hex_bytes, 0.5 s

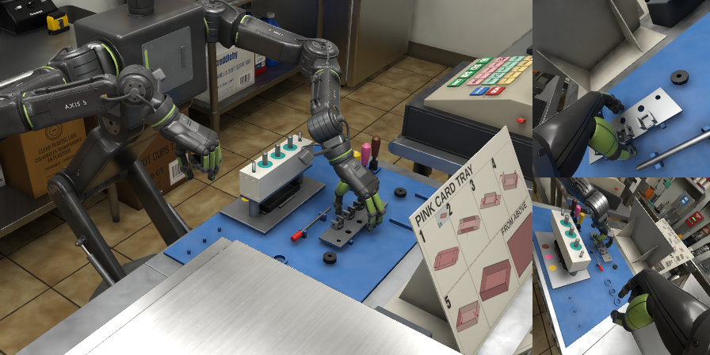R -127 689 1067, 0 100 0, 100 0 -5, 15, tips 15 26 124, 15 68 125, 6 44 74, -10 40 66, -22 39 60. L 208 878 1181, 0 100 0, -79 0 61, 72, tips 15 -3 124, 24 -90 125, 6 -91 125, -10 -40 66, -22 -39 59. Base. Camera 908, 0 55 84, 100 0 0

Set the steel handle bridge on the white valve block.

800800800800800800D948008008008008008008008008008008008008008008008007F881D80080080060B8007B3800800862800800851800800800800800800800800800800
